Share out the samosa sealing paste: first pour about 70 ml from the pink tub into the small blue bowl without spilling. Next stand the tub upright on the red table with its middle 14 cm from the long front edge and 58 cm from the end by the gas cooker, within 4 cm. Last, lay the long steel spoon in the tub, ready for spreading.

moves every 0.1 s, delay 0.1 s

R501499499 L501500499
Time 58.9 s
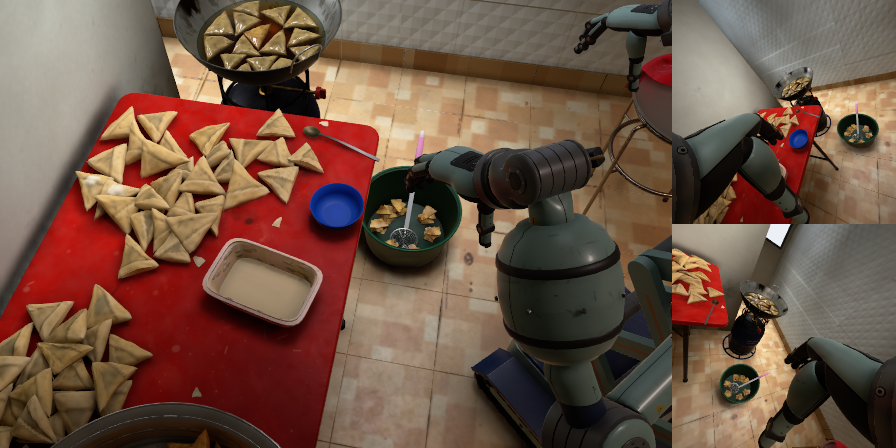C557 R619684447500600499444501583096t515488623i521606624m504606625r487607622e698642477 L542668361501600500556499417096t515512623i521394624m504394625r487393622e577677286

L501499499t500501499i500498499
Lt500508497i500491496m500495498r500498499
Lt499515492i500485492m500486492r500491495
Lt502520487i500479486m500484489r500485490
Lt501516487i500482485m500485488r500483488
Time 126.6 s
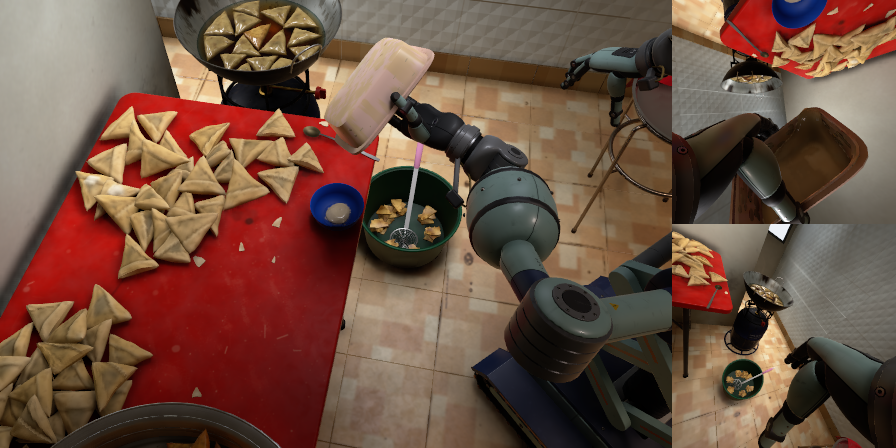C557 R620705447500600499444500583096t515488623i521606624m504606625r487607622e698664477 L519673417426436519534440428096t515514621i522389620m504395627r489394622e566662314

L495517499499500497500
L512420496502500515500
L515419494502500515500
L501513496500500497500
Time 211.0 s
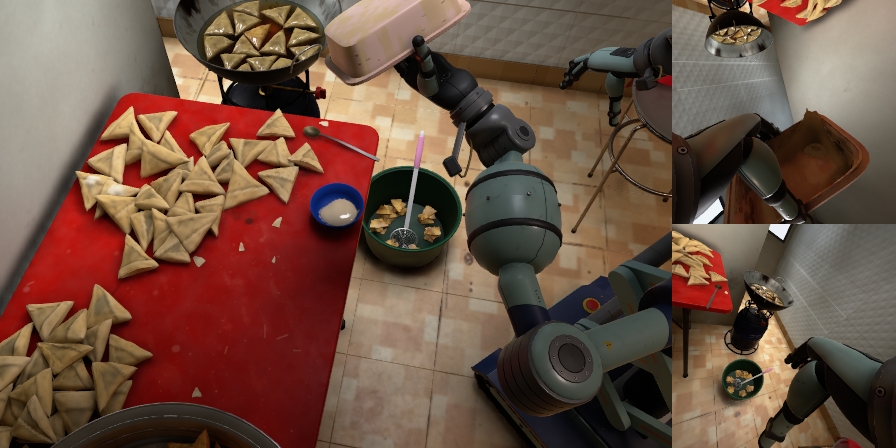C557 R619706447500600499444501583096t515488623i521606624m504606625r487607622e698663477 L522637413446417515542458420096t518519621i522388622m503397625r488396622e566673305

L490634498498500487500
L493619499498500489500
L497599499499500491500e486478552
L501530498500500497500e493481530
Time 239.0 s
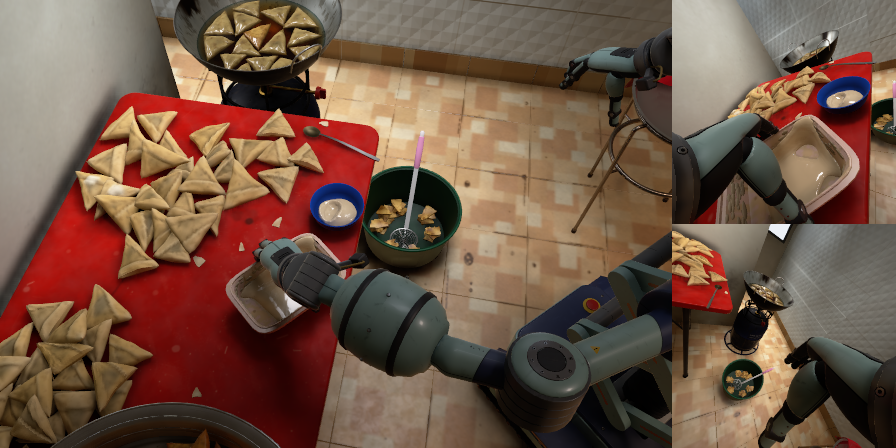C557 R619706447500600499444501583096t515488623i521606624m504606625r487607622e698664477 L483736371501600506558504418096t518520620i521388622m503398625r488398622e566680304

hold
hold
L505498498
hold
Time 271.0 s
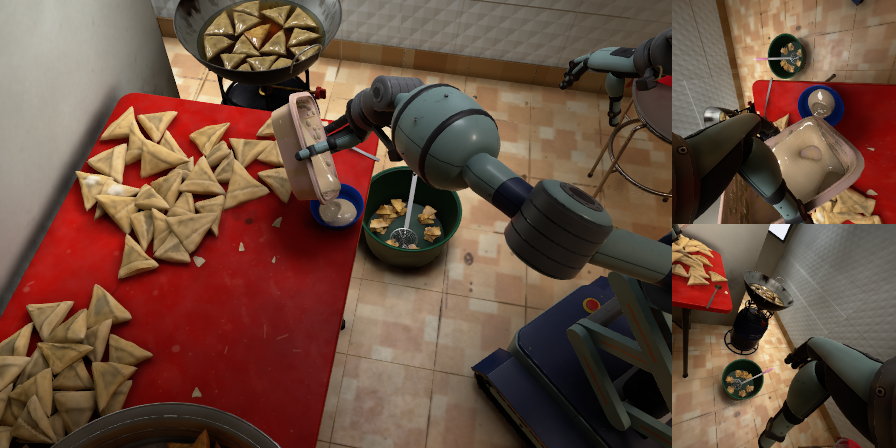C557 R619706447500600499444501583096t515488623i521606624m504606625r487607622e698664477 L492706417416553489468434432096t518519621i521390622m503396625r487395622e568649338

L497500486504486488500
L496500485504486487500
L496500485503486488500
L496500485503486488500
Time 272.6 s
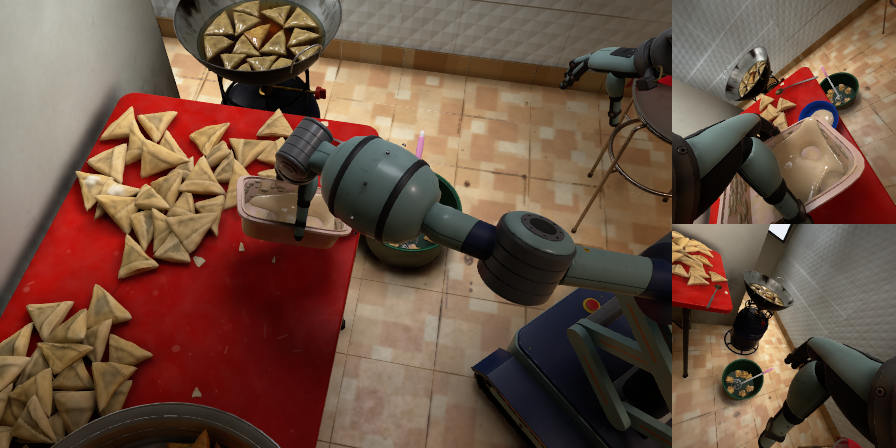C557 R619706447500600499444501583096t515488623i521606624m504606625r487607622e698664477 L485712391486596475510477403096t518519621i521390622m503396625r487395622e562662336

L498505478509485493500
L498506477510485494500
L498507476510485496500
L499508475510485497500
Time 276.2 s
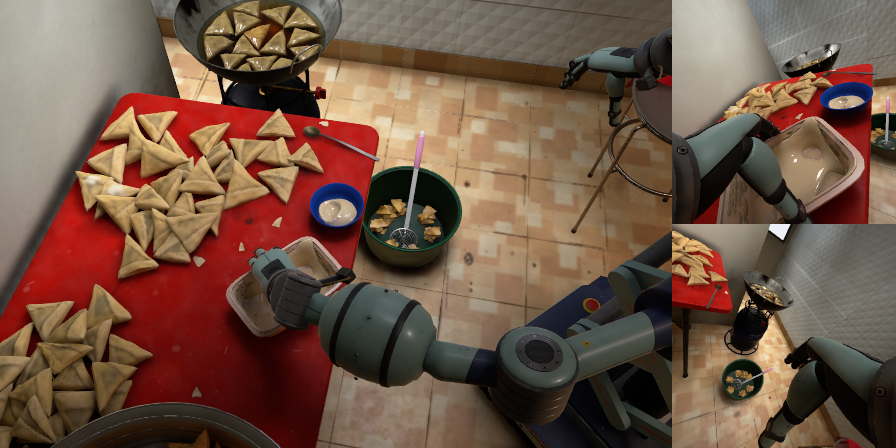C557 R619706447500600499444501583096t515488623i521606624m504606625r487607622e698664477 L481739369509598515558507419096t518519621i521390622m503396625r487395622e564683307

L504503498
L504497498
hold
hold
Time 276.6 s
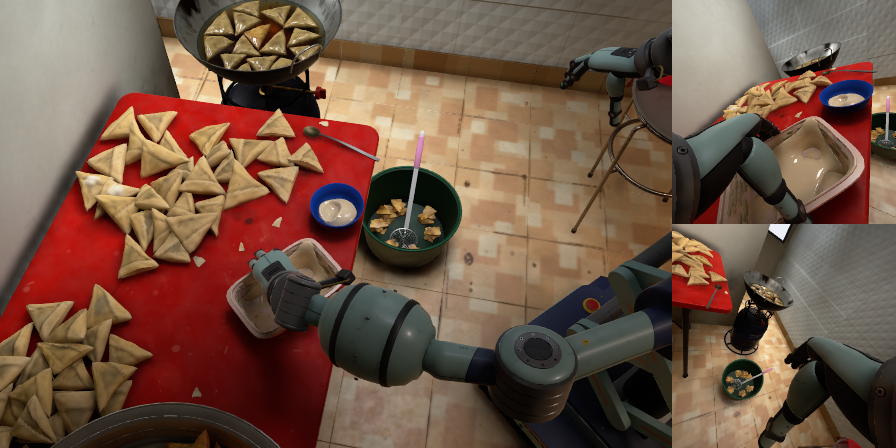C557 R619706447500600499444501583096t515488623i521606624m504606625r487607622e698664477 L481740369509598515558507419096t518519621i521390622m503396625r487395622e564683308

hold
hold
hold
hold
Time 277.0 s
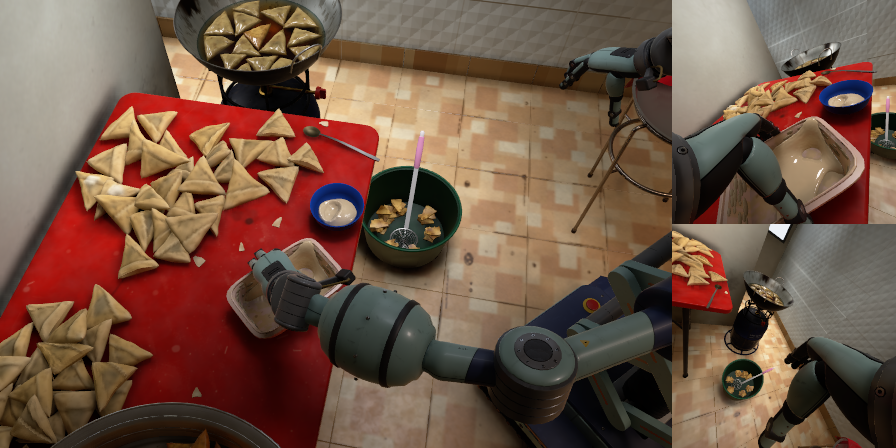C557 R619706447500600499444501583096t515488623i521606624m504606625r487607622e698664477 L481740369509598515558507419096t517519621i521390622m503396625r487395622e564683307

hold
Lt499481505i500514504m501509500r500502500
Lt500501500i500501500m500500501r500500501
Li500499500m500499500r500499500
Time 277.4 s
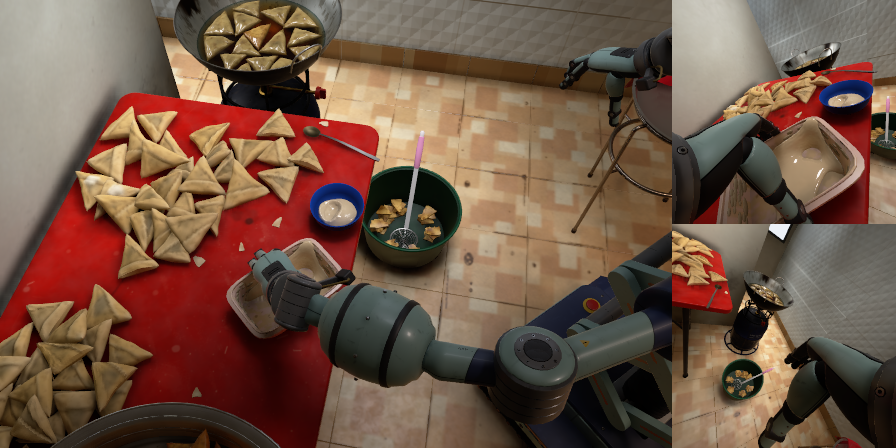C557 R619706447500600499444501583096t515488623i521606624m504606625r487607622e698664477 L481740369509598515558507419096t517520620i521390622m503396625r487395622e564683307

Li500500499
Lt499500500i500501500m500501500r500500499
Lt499500500i500501500m500500499
Lt499502498i500497498m500496498r500495497
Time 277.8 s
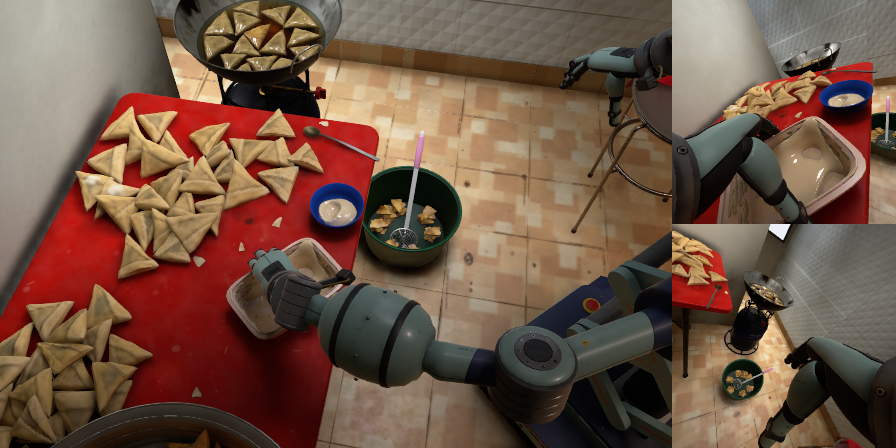C557 R619706447500600499444501583096t515488623i521606624m504606625r487607622e698664477 L481740369509598515558507419096t518523619i521387620m503393625r487393621e564683307

Lt497504495i500494495m501489493r500491495
Lt501506493i500490492m501488492r501486491
Lt498507494i500490492m501488491r501488492
Lt498509493i500490492m500489491r500489492
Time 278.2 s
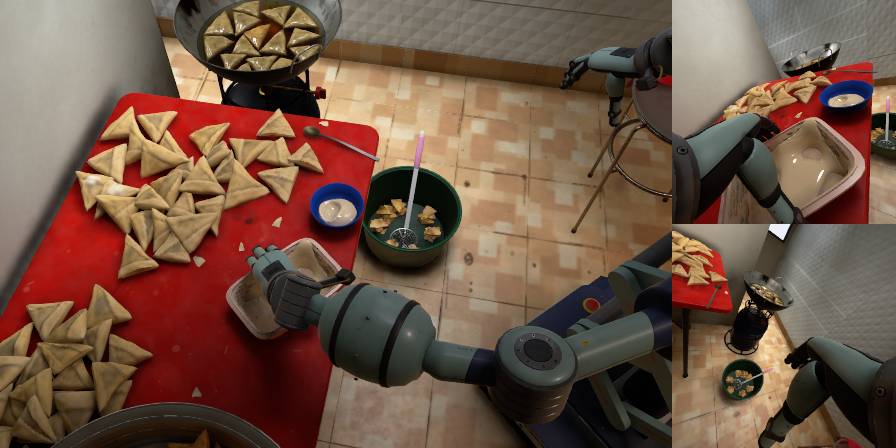C557 R619706447500600499444501583096t515488623i521606624m504606625r487607622e698664477 L481739370509598515558507419096t517525615i521381616m504384619r487383616e564683307

Lt497510492i500493494m500490492r500492493
Lr500494495
Li500499499m500497498
hold
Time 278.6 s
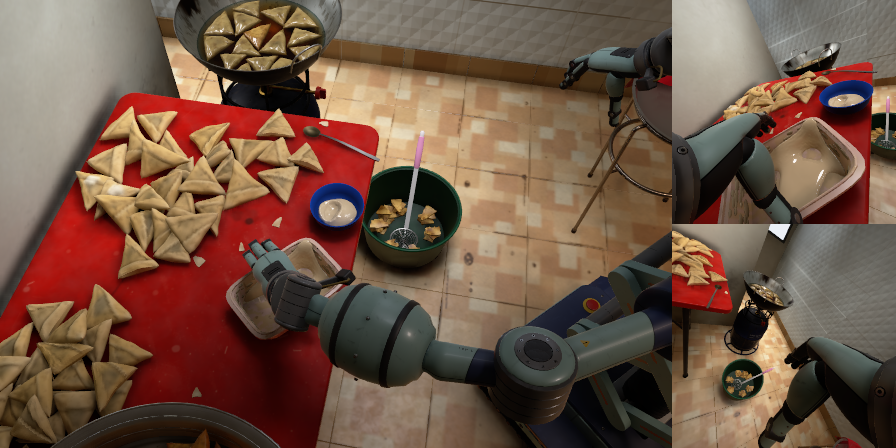C557 R619706447500600499444501583096t515488623i521606624m504606625r487607622e698664477 L481740369509598515558507419096t515536607i521371607m504371609r488371606e564683307

hold
L505500497499499502500
L507501497497499503500
R501499499 L509502496495499505500
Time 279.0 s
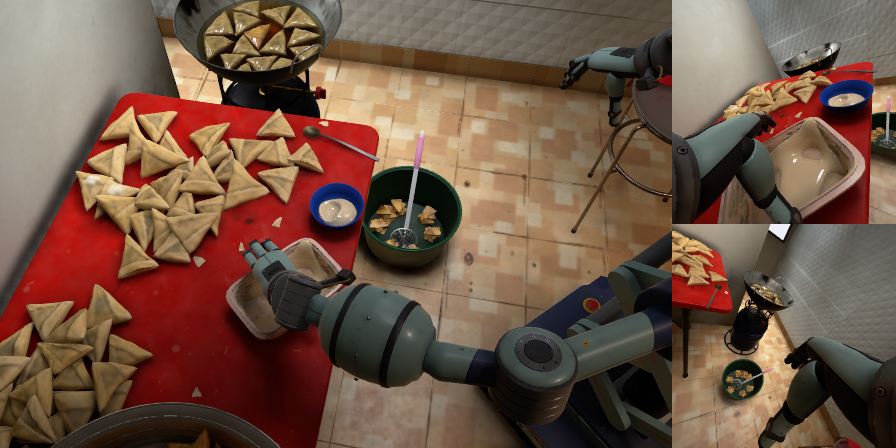C557 R619706447500600499444501583096t515488623i521606624m504606625r487607622e698664477 L481740369508599515559507419096t515536607i521371607m504370609r488370605e564683306

L510502497493499506500
L510502497494499506500
L508501497496499504500
L506500497498500502500
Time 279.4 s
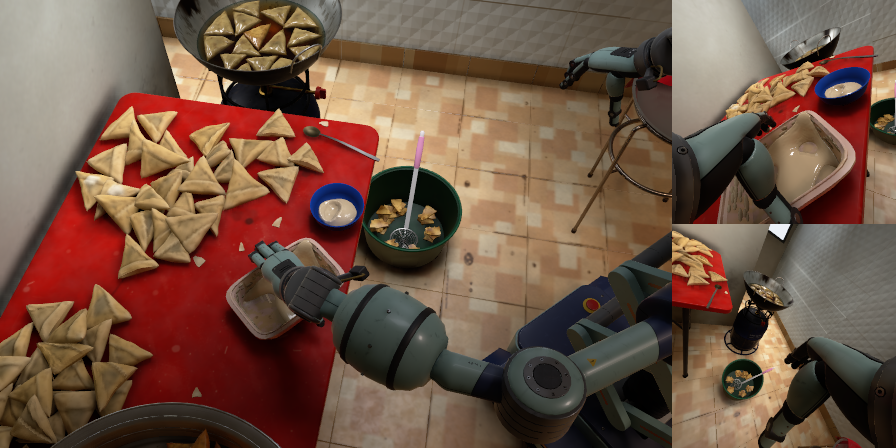C557 R619706447500600499444501583096t515488623i521606624m504606625r487607622e698664477 L483742369501600506559505420096t515536607i521371607m504370609r488370605e566687302

hold
L505498498
hold
hold
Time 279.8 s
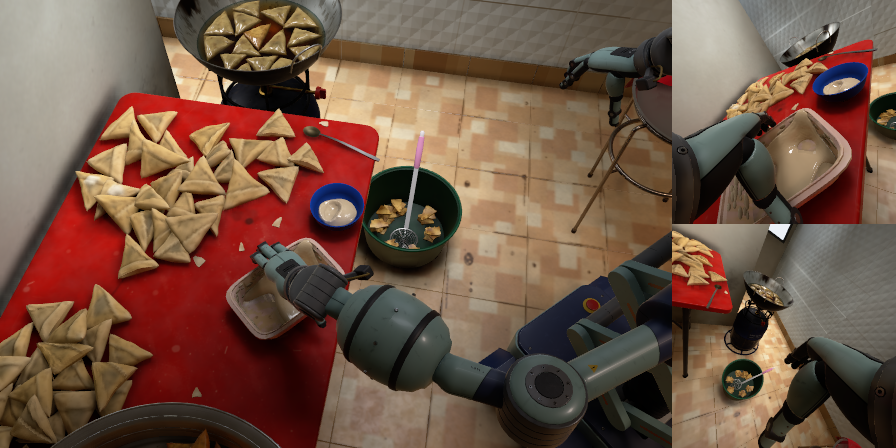C557 R619706447500600499444501583096t515488623i521606624m504606625r487607622e698664477 L484742369499600505559504420096t515536607i521371607m504370609r488370605e567688301

hold
hold
Lt500496504i500503503m500504503r500504503
Lt500493507i500506506m500507506r500508506
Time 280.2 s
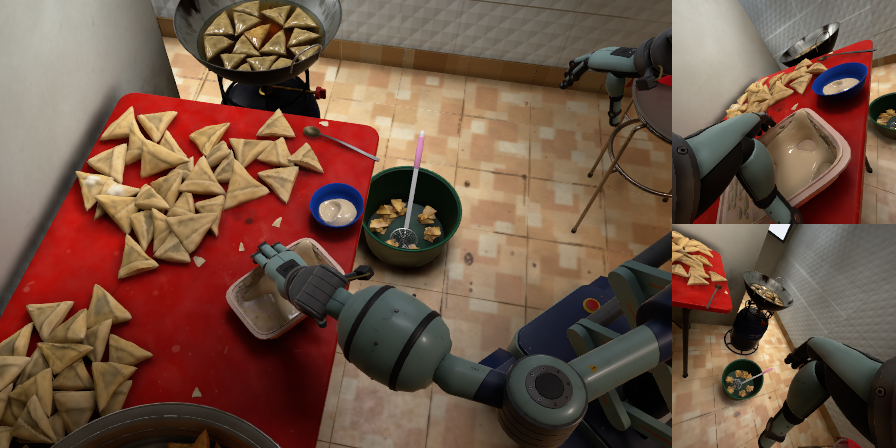C557 R619706447500600499444501583096t515488623i521606624m504606625r487607622e698664477 L484742369499600505559504420096t515536607i521371607m504370609r488370605e567688301

Lt500490508i500509508m500510508r500510508
Lt500489507i500511508m500511508r500511508
Lt500492505i500501501m500511508r500511508
Lt500501501i500499499m500511507r500511507
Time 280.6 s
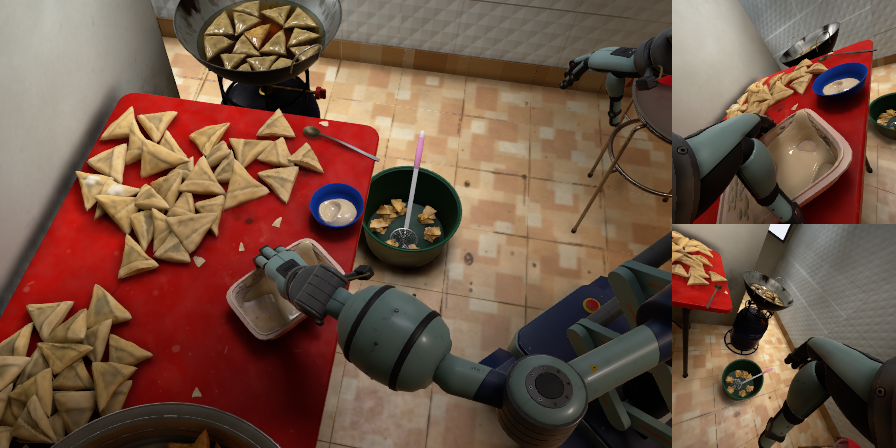C557 R619706447500600499444501583096t515488623i521606624m504606625r487607622e698664477 L484742369499600505559505420096t515527614i521378614m504381617r488380614e567688301

Lt500508494m500511506r500499499
Lt500500499i499508504m500500499r500502501
Lt500486505i499513506r500501500
Lt500475510i499516507m500498497r500504501
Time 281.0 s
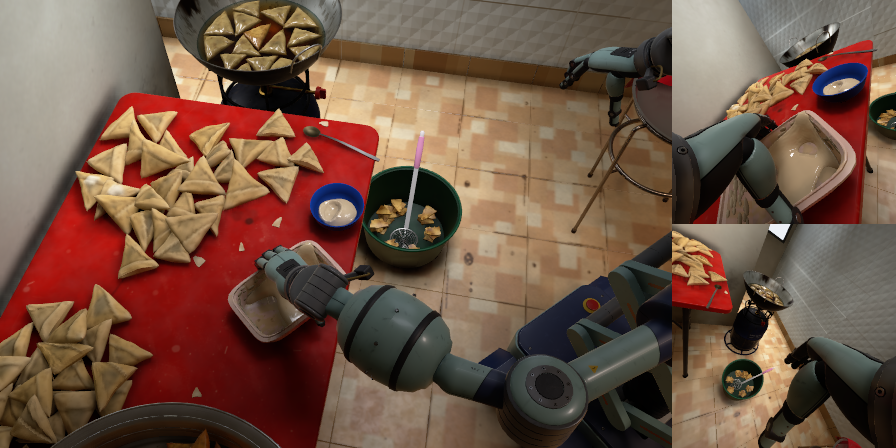C557 R619706447500600499444501583096t515488623i521606624m504606625r487607622e698664477 L484742369499600505559505420096t515531613i521379615m504390624r488385617e567688301

Lt500489505i500509504m500503500r500503501
Lt501496502i500510505m500506503r500501500
Lt501503499i500507504m500503502r500499500
Lt501503498i500505503
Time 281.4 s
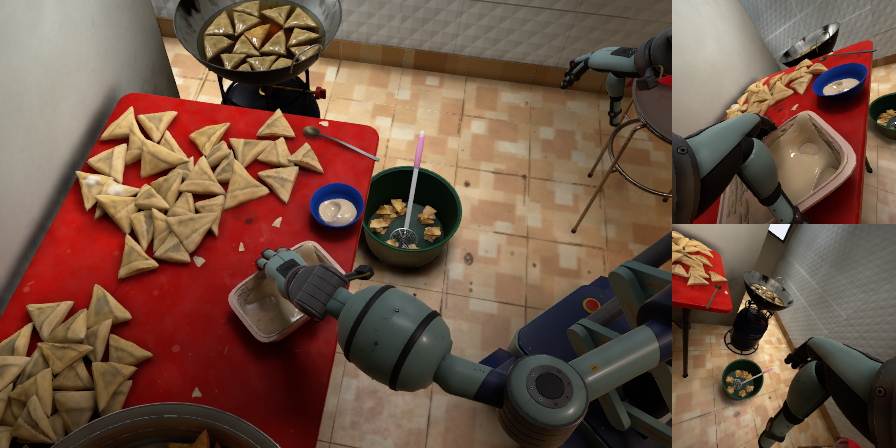C557 R619706447500600499444501583096t515488623i521606624m504606625r487607622e698664477 L484742369499600505559504420096t515519618i521386618m504390622r488388618e567688301

Lt500503498m500499500
hold
Lt499500500i500504502
hold
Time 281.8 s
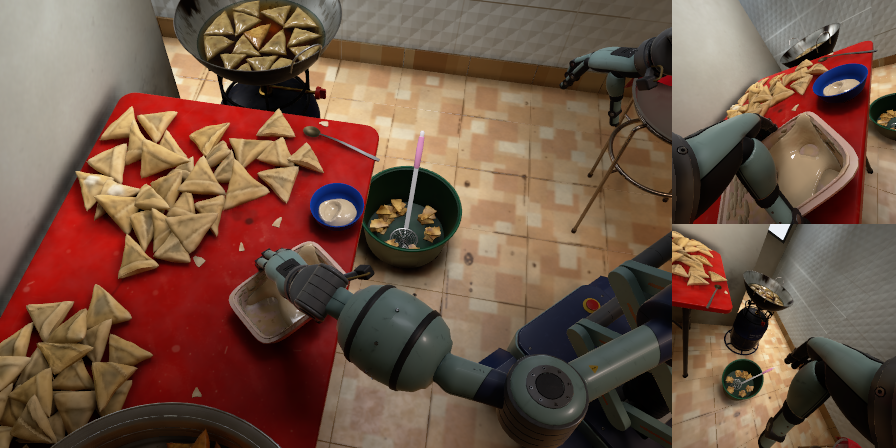C557 R619706447500600499444501583096t515488623i521606624m504606625r487607622e698664477 L484742369499600505559505420096t516523616i521386619m504391623r488387618e567688301

hold
hold
hold
hold
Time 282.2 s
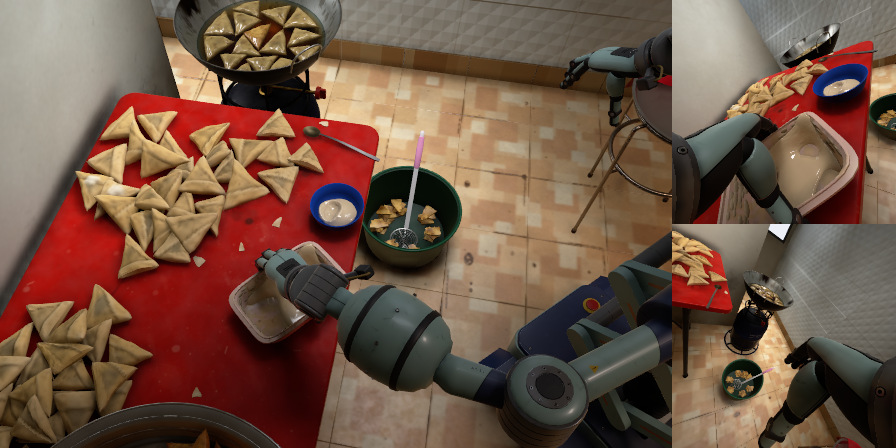C557 R619706447500600499444501583096t515488623i521606624m504606625r487607622e698664477 L484742369499600505559505420096t516523617i521385619m504391623r488387618e567688301

hold
L504499497
L504498497
Lt499497501i500506503m500502501
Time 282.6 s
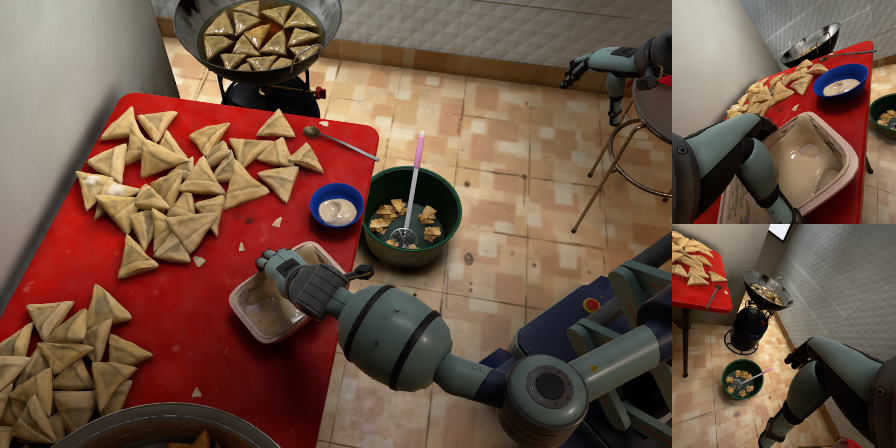C557 R619706447500600499444501583096t515488623i521606624m504606625r487607622e698664477 L484742369499600505559505420096t516523617i521385619m504391623r488387618e567688301

hold
Lm500502501
Lt500499501
Li500506502
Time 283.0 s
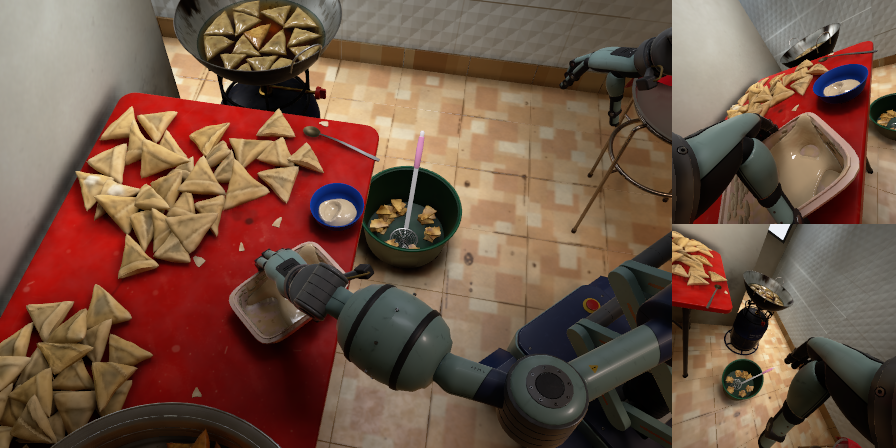C557 R619706447500600499444501583096t515488623i521606624m504606625r487607622e698664477 L484742369499600505559505420096t515520617i521386620m504393624r488387618e567688301

hold
Lt493499500
Lt484490502
Lt486484504
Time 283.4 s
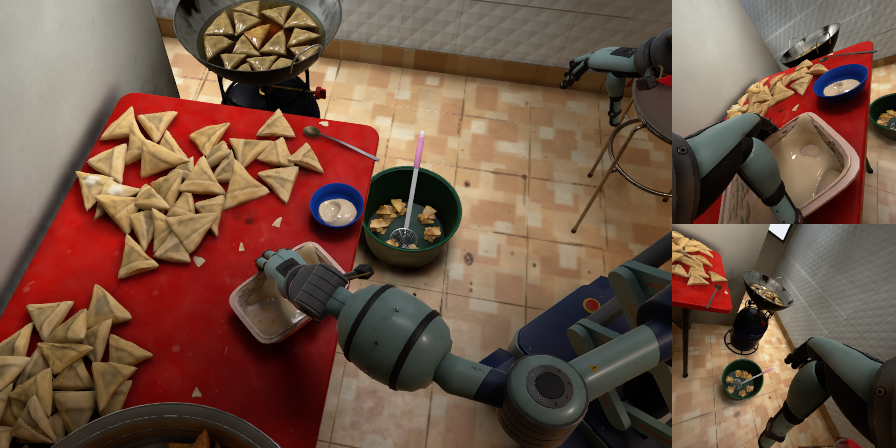C557 R619706447500600499444501583096t515488623i521606624m504606625r487607622e698664477 L484742369499600505559505420096t514521618i521387620m504393624r488387618e567688301

L504499497t491491503
Lt500487505i499506503
Lt505482507
Lt507481507
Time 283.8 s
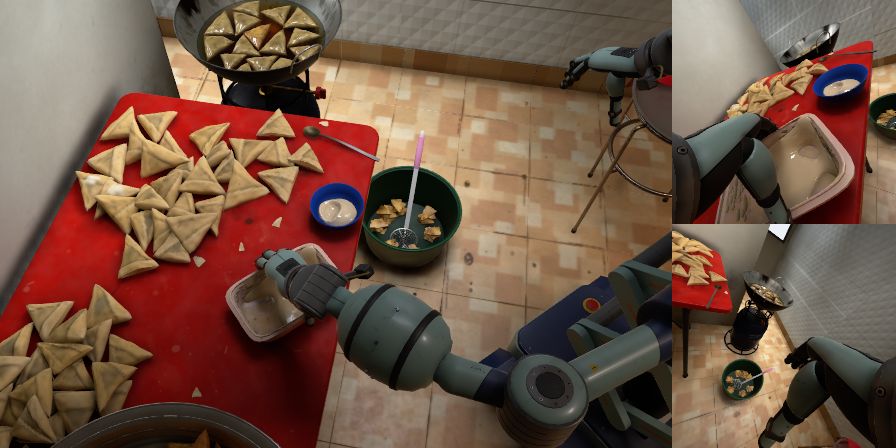C557 R619706447500600499444501583096t515488623i521606624m504606625r487607622e698664477 L484742369499600505559504420096t501520617i522385619m504391624r488387618e567688301

Li499509504m500504501
Lt503484506i499510504m500506501r500502501
Lt501485505i499511504
hold
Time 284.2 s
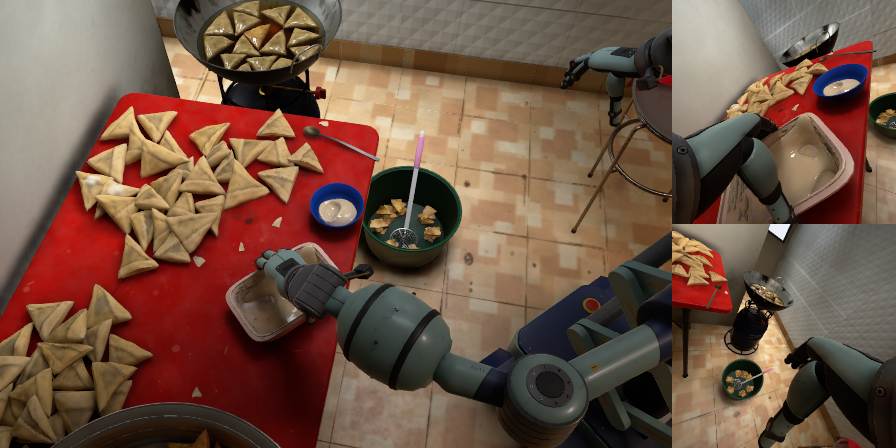C557 R619706447500600499444501583096t515488623i521606624m504606625r487607622e698664477 L484741369499600504559504420096t504517619i521383619m504389624r488386618e567688301

hold
Lt501498502i501494497m500490497r499490495
hold
Li502495497m500490497r498490495
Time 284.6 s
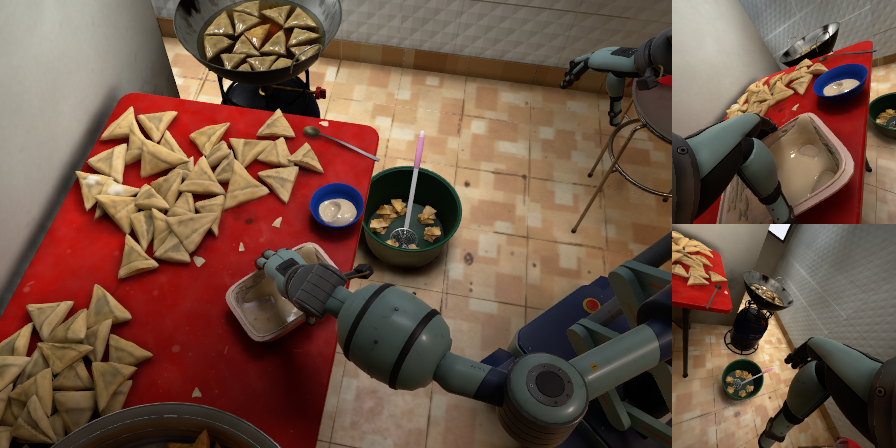C557 R619706447500600499444501583096t515488623i521606624m504606625r487607622e698664477 L484741369499600504559504420096t504519619i522383618m504388623r487384617e566688301

Li502496497m500493497r499495498
Lm500496499r500499500
Lt501498501i500497497m500498500r501502501
Li499499499
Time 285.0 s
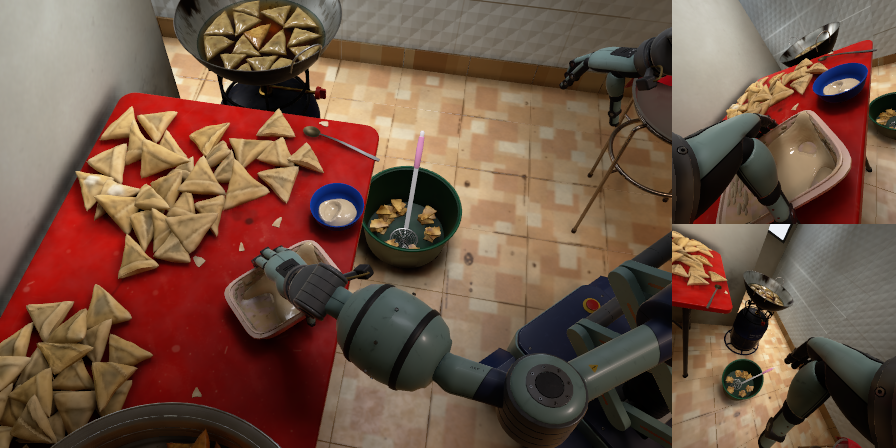C557 R619706447500600499444501583096t515488623i521606624m504606625r487607622e698664477 L484742369499600504559504420096t504518619i524375613m504376620r486374612e567688301

Lt501499501i499501501m500500501
Lr500501501
Lt501499500r500502501
Lt501499501i499502501
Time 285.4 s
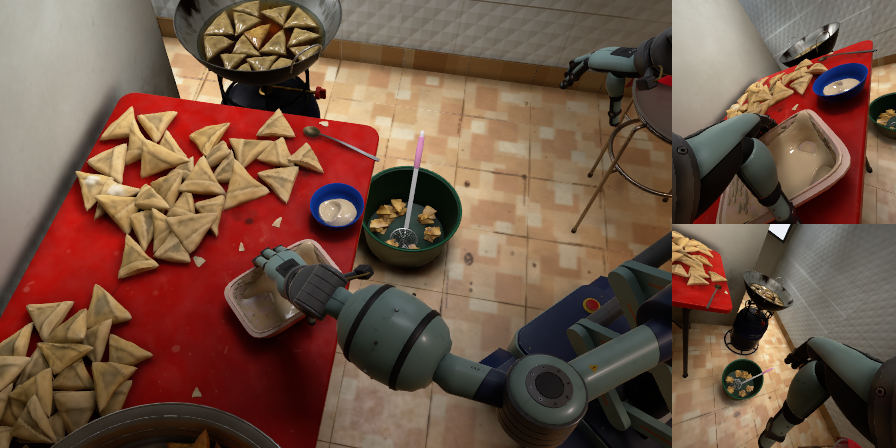C557 R619706447500600499444501583096t515488623i521606624m504606625r487607622e698664477 L484742369499600505559504420096t505517620i523375613m504376621r487376613e567688301

Li498503502r500502501
Lt502498501i498504502
Lt502498501r500501501
Lr500500501
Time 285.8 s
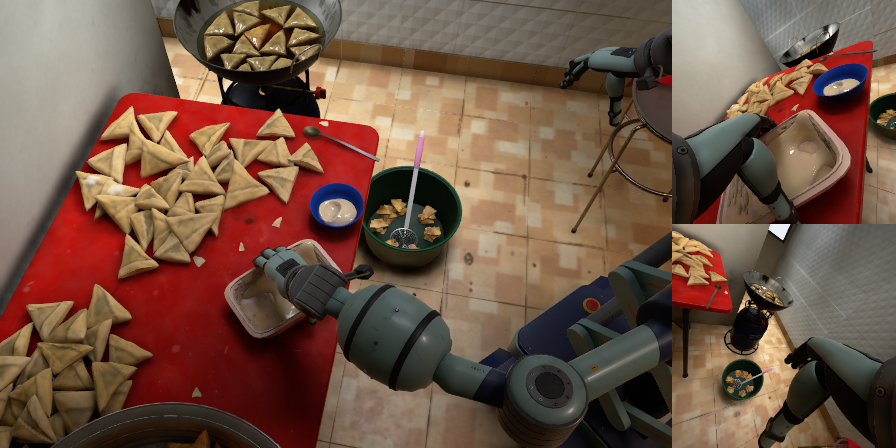C557 R619706447500600499444501583096t515488623i521606624m504606625r487607622e698664477 L484742369499600505559504420096t507518620i522376614m504376621r486377614e567688301

L504499497i501502501r500499500
Lt501498501i502501501r500499499
hold
hold
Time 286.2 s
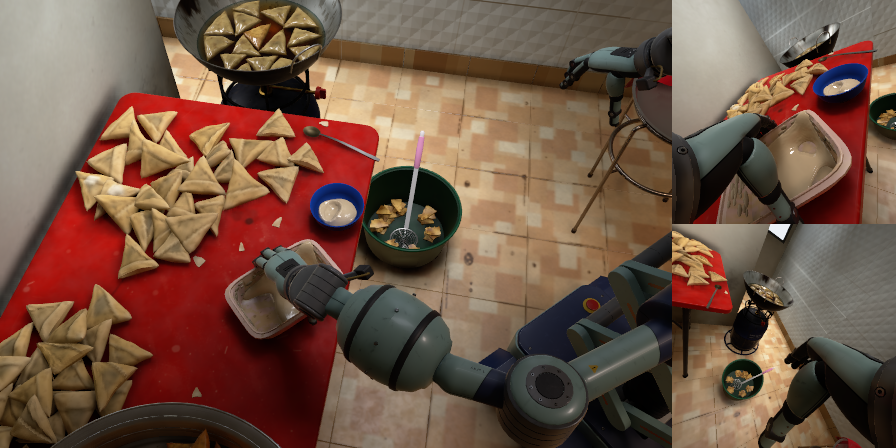C557 R619706447500600499444501583096t515488623i521606624m504606625r487607622e698664477 L484742369499600505559505420096t508518620i522377614m504376621r486377614e567688301

Lt498495502i499499500
Lt498486504i498499499
hold
Li498500499
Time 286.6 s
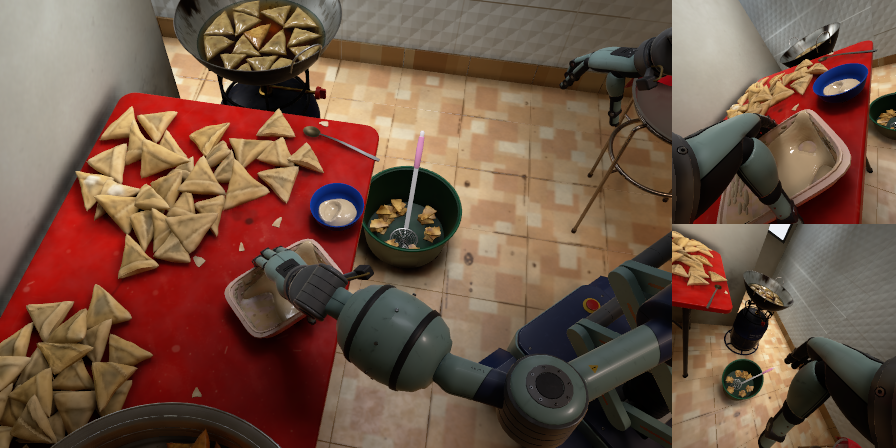C557 R619706447500600499444501583096t515488623i521606624m504606625r487607622e698664477 L484742369499600505559504420096t507515621i522374613m504376621r486376613e567688301

L504499497i499503501r501503502
Li500506503m500502500r501504503
Li501507504r501506503
hold
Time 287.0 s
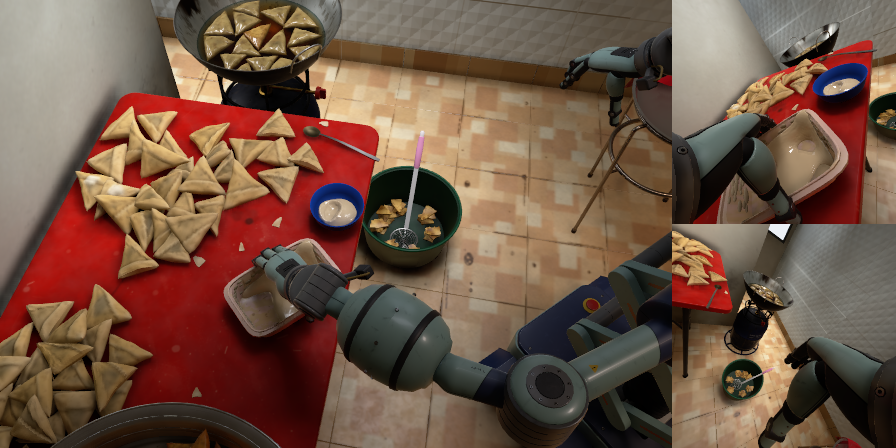C557 R619706447500600499444501583096t515488623i521606624m504606625r487607622e698664477 L484742369499600504559504420096t507511622i521375612m504375620r486375613e567688301

hold
Lt508497502i499506503m500515504r501509503
Lt508490503i499509504m500517504
Lt505482504i499511505m500515503
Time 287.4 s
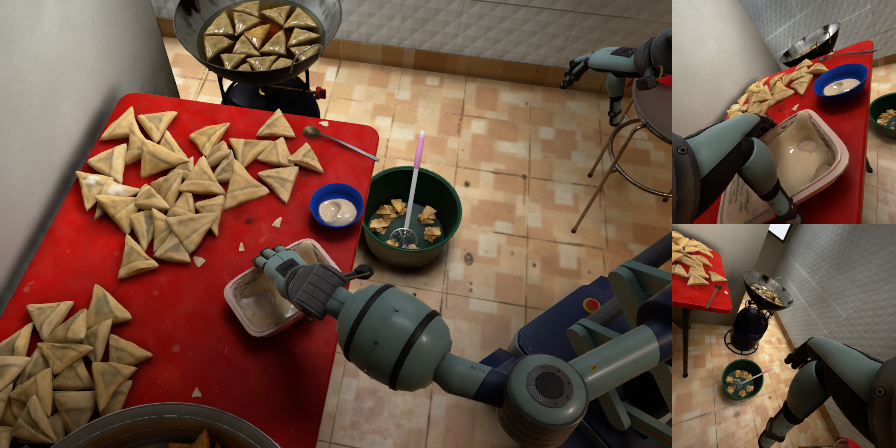C557 R619706447500600499444501583096t515488623i521606624m504606625r487607622e698664477 L484742369499600505559504420096t509512622i522376613m504379621r487378614e567688301

Lt498479504m501510502r501502501
Lt495482504i500508504
Lt494484503
hold
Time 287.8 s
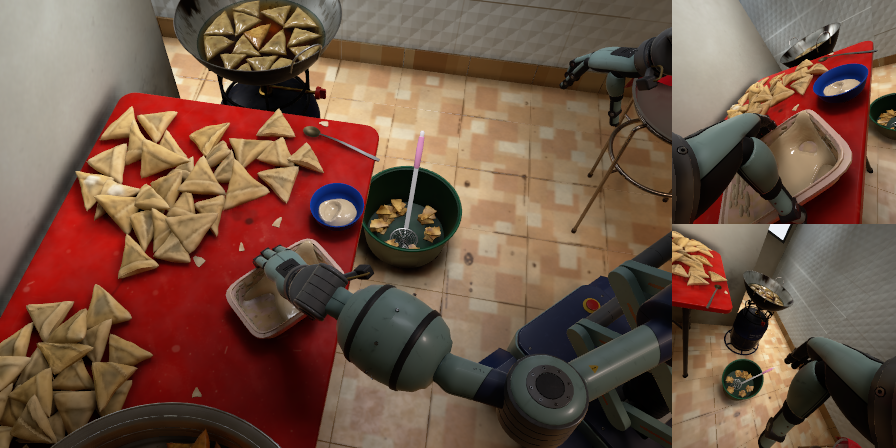C557 R619706447500600499444501583096t515488623i521606624m504606625r487607622e698664477 L484742369499600505559505420096t512510622i521380615m504384622r487381615e567688301

Li500507503
hold
hold
L504499497t499493502i500503502m500504501
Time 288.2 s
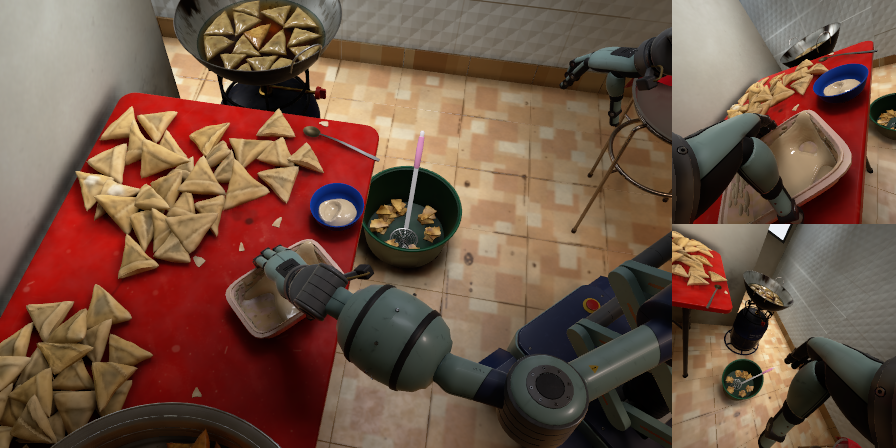C557 R619706447500600499444501583096t515488623i521606624m504606625r487607622e698664477 L484742369499600505560505420096t510509622i522380615m504384622r487381615e567688301

L504498497t501500500i500499500m500500501r499500500
Lt500501500m500499500r500499500
Li500500499m500500499r500499499
Lt502500500i500500499m500500499r500499499
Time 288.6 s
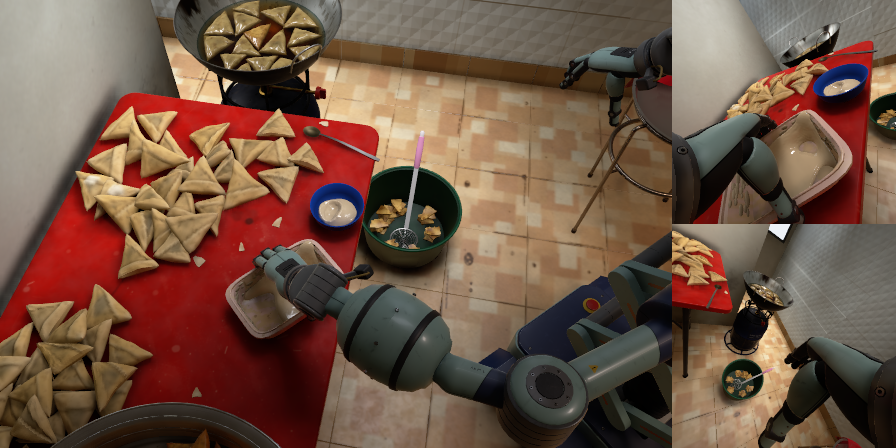C557 R619706447500600499444501583096t515488623i521606624m504606625r487607622e698664477 L484742369499600505559504420096t510512622i522378614m504382622r487380614e567688301

Lt500499500i500499499m500499499r500499498
Lt502504498i500495496m500495496r500496496
Lt503511496i499498499m500502499r501501501
Lt504504498i499502501m500508502r501507505
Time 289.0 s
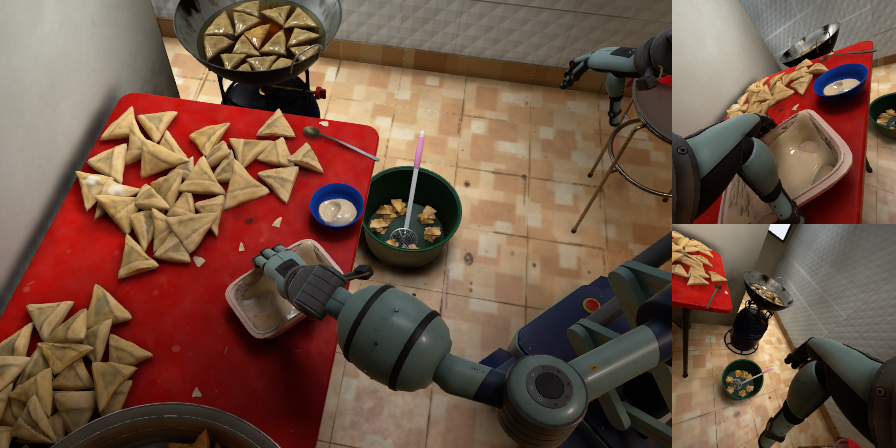C557 R619706447500600499444501583096t515488623i521606624m504606625r487607622e698664477 L484742368499600505559504420096t511513621i522376612m504380620r487378612e567688301

Lt502495502i499506504m500510504r500510507
Lt501489503i499507503m500508503
L505497497r500503501
Li500502501m500505501r500503501
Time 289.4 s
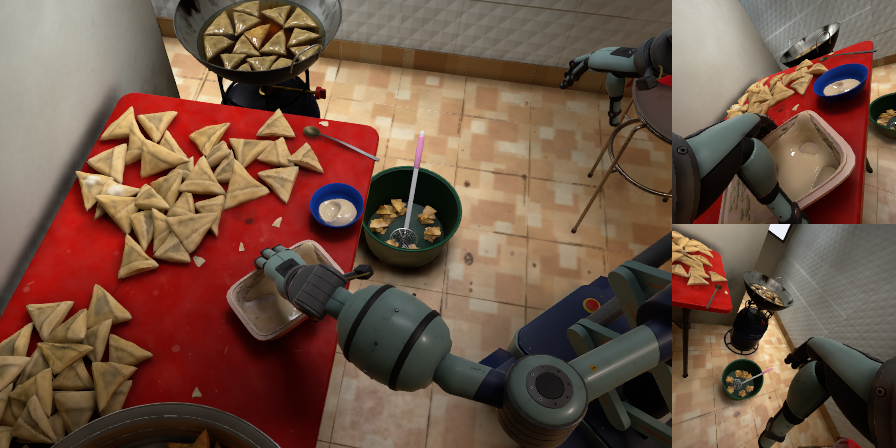C557 R619706447500600499444501583096t515488623i521606624m504606625r487607622e698664477 L484742369499600505559504420096t515517620i521380614m504386621r487384617e567688301

Lt499495502m500506501r501504501
L504498498i500501501r501503501
hold
Lt499496501r500501500
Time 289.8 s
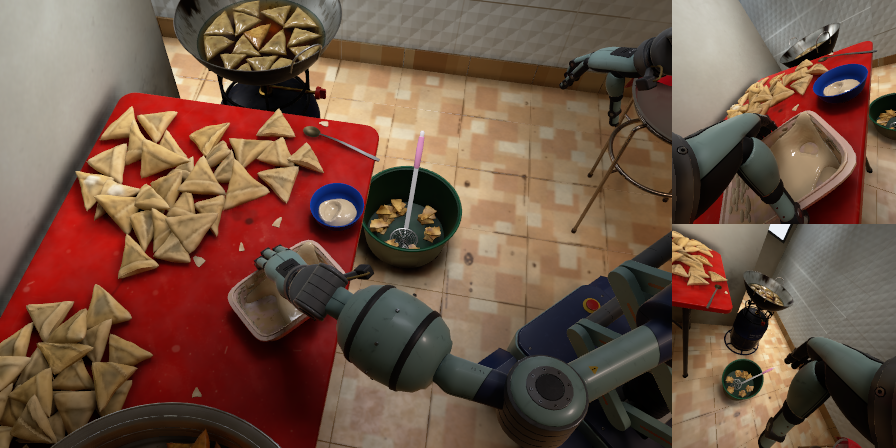C557 R619706447500600499444501583096t515488623i521606624m504606625r487607622e698664477 L484741369499600505559504420096t515514621i521382615m504388622r488386617e567688300

Lt499495501i500501501m500505502
hold
Lr500499500
Lt499494502i500502501m500506501r501500500
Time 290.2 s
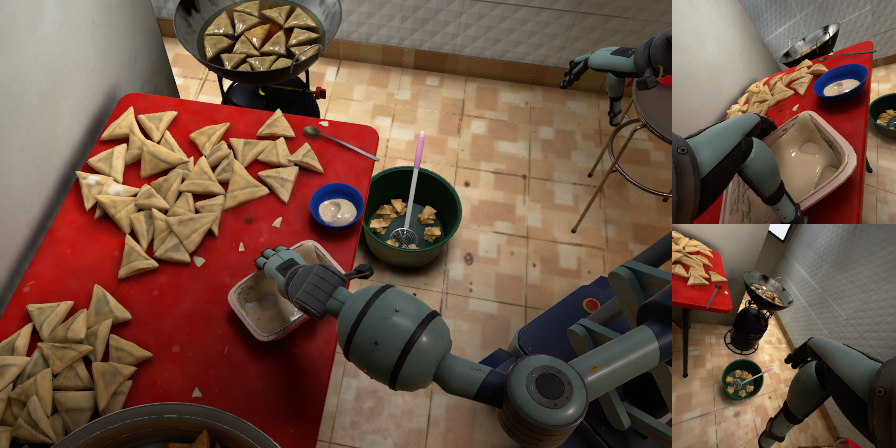C557 R619706447500600499444501583096t515488623i521606624m504606625r487607622e698664477 L484741369499600505559504420096t515513620i521383616m504389622r488386617e567688301

Lt499486504i500506503m501508502r500501501
Lt500483504i500507503m501509502r500502501
Lt500482504i500507503m500510502r500502501
Li500508503r500503501
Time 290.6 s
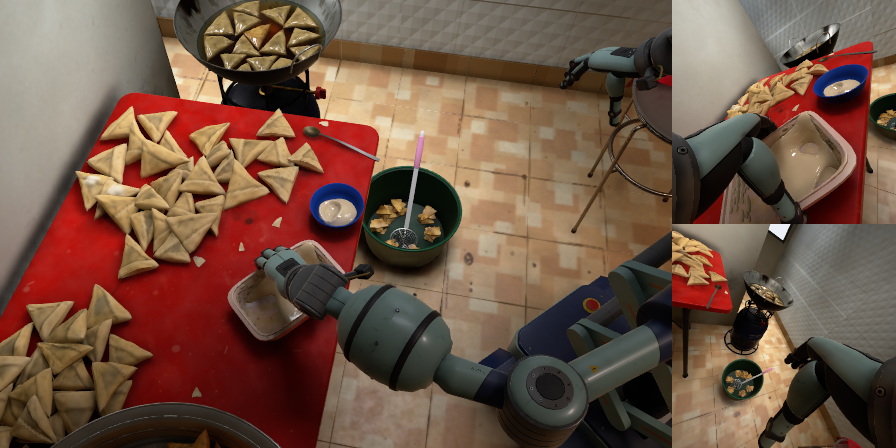C557 R619706447500600499444501583096t515488623i521606624m504606625r487607622e698664477 L484741369499600505559505420096t514512621i521384617m504389623r488386617e567688300

Lt500484503m500511502r500504501
hold
Lr500503501
hold
